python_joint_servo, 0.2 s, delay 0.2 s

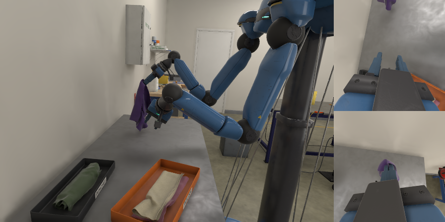R joints 9 23 119 7 -96 -25, 638 -277 321, 72 0 -69, 23 -95 23, 2. L joints 5 7 114 39 -94 -92, 537 117 187, 39 -59 -71, -88 0 -48, 42. Torso joints 756. Base. Camera 414 1003 469, 7 -97 -24, -100 -8 5
right.servo_j([0.156, 0.399, 2.072, 0.116, -1.670, -0.429])
right.gripper.move(0.002)
left.servo_j([0.089, 0.118, 1.991, 0.674, -1.645, -1.610])
left.gripper.move(0.042)
torso.move(0.756)
base.move(0.000, 0.000, 0.000)

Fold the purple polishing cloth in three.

right.servo_j([0.068, 0.435, 2.133, 0.053, -1.749, -0.666])
right.gripper.move(0.000)
left.servo_j([0.107, 0.142, 1.934, 0.759, -1.614, -1.655])
